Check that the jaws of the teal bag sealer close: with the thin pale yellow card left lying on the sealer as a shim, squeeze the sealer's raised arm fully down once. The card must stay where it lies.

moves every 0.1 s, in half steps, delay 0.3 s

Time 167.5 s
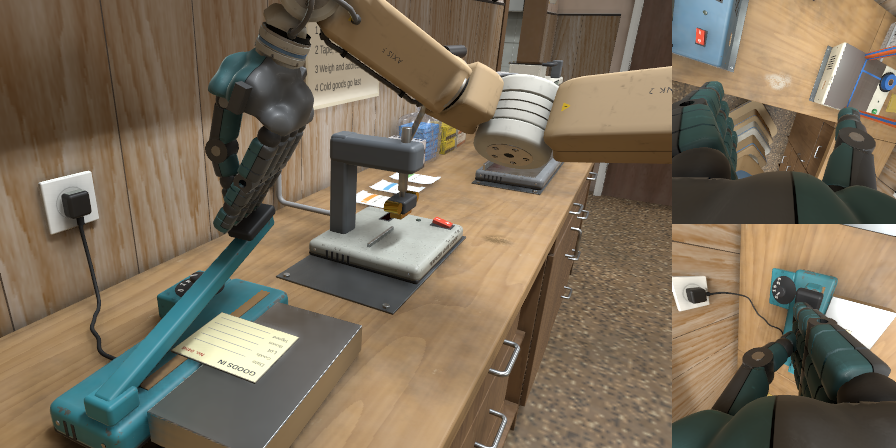C520 R465554406460591512588542476000t500512681i543524697m514524697r486524697l457524697e564530418 L589502191472594479405476520157t500597680i543407683m514407683r486407683l457407683e681458170

R511566519i500486497
R509556513i500485497l500493499
R507548510i500484497
R506542508i500483496
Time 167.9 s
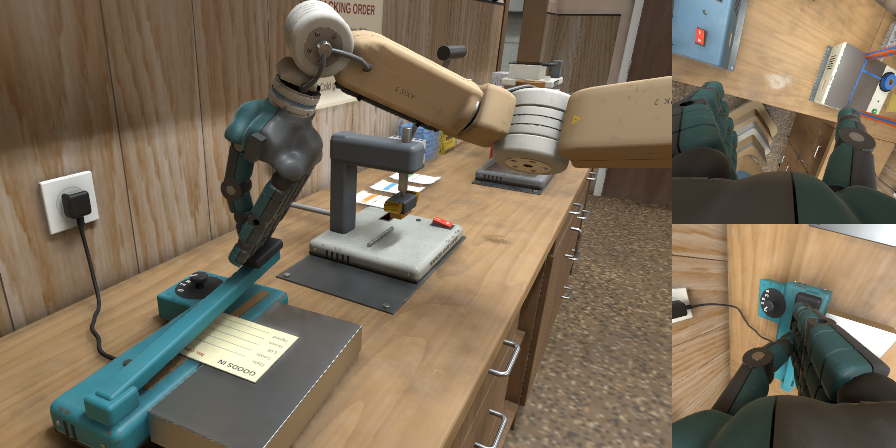C520 R467567411460591512588542477000t500512681i543524697m514524697r486524697l457524697e570534421 L590502192472594479405476520157t500597680i543407683m514407683r486407683l457407683e680458169

R505538507i500482496
R503538505i500490498r500493499
R503540505i500492499r500492499l500493499 L500498503
Ri500493499r500496499
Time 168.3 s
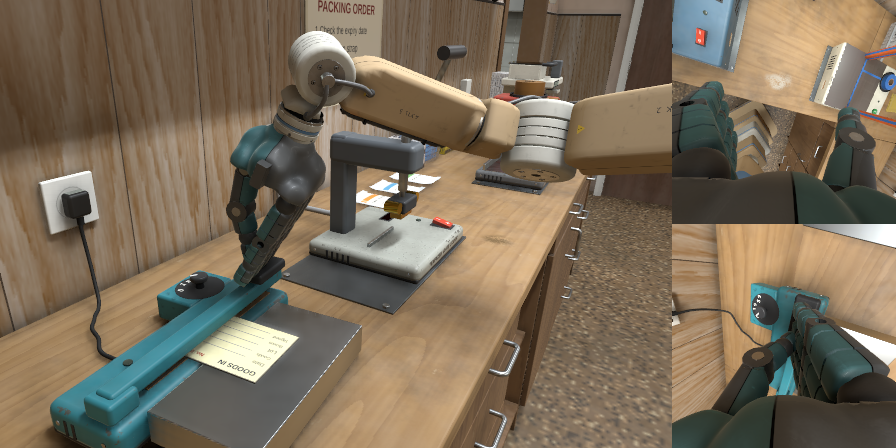C520 R468572411460591512588542476000t500512681i543523697m514523697r486523697l457523697e572537421 L590502191472594479405476520157t500597680i543407683m514407683r486407683l457407683e680458169

R501542504r500494499
Ri500495499r500491498l500495499
Rm500494499r500489498
R501538504i500494499r500487498l500494499
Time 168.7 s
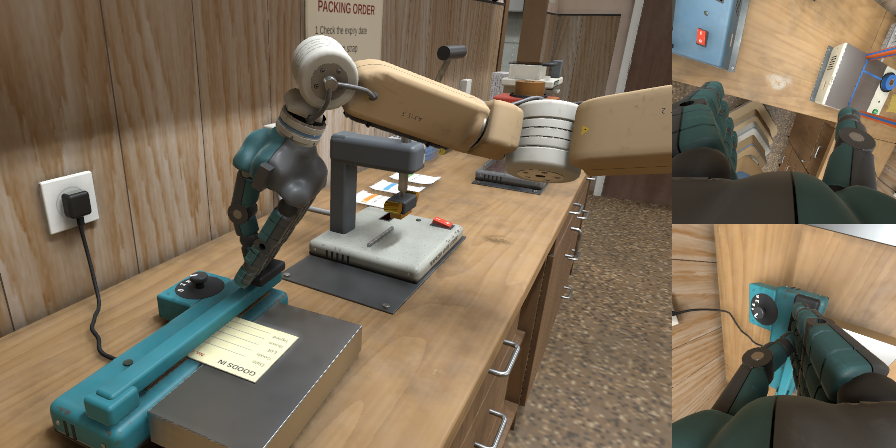C520 R468572411459591511587542476000t500511681i543522697m514522697r486522697l457522697e571537421 L590503191472594479405476520157t500597680i543407683m514407683r486407683l457407683e681457171

R501522504i500492499r500488498l500492499
R500502503m500494499r500494499
R499474498m500494499r500487498
R499446491i500496499r500491498l500493499
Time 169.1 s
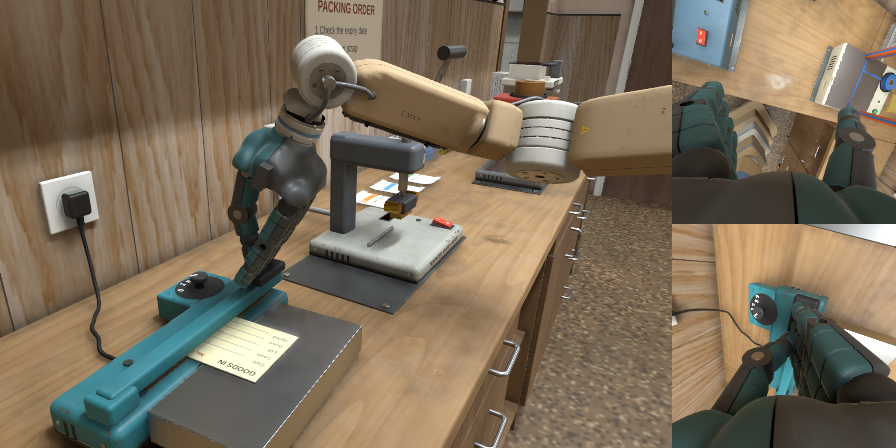C520 R468572411460591511588541476000t500512681i543522697m514523697r486522697l457522697e571537421 L590503191472594479405476520157t500597680i543407683m514407683r486407683l457407683e681457171

R496430483t500530477i500495499r500492499l500494499 L506496501
R492428479i500494499r500493499
R489430474497500502500i500493499l500493499
R487436470t500530477i500491499l500492499
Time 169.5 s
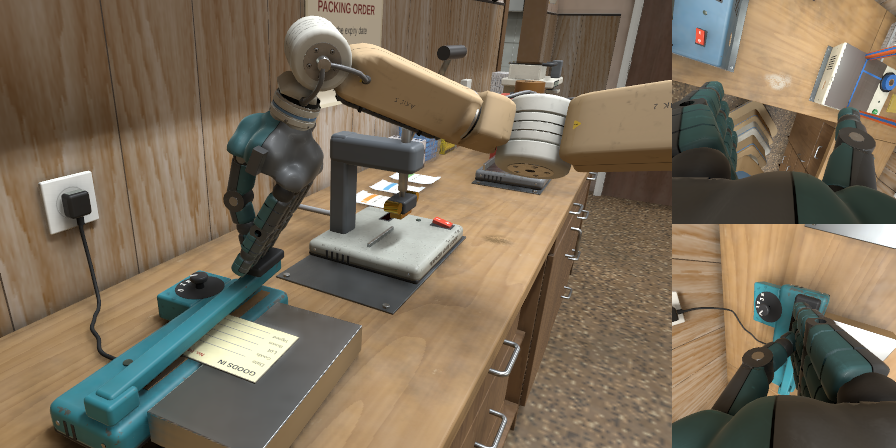C520 R467563410461591513588541476000t500512681i543523697m514524697r486524697l457523697e567532420 L589502192472594479405476520157t500597680i543407683m514407683r486407683l457407683e681457170

R487444468i500490498
R488454469i500489498
R493460473i500487498
R502458479i500486497
